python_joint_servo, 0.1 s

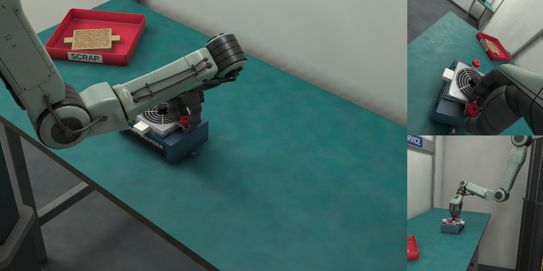R joints 52 10 93 38 -103 -87, 434 -255 98, 0 -1 -100, 71 70 0, 32, tips 19 31 149, 31 81 149, 8 82 150, -13 49 80. Torso joints 834. Base. Camera -693 -530 992, 76 16 -63, 21 -98 1
arm.servo_j([0.902, 0.176, 1.618, 0.661, -1.805, -1.525])
arm.gripper.move(0.032)
arm.move_thumb(0.019, 0.031, 0.149)
arm.move_index(0.031, 0.081, 0.149)
arm.move_middle(0.008, 0.082, 0.150)
arm.move_ring(-0.013, 0.049, 0.080)
torso.move(0.834)
base.move(0.000, 0.000, 0.000)

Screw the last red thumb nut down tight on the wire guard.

arm.servo_j([0.872, 0.262, 1.502, 0.645, -1.938, -1.737])
arm.move_index(0.031, 0.082, 0.150)
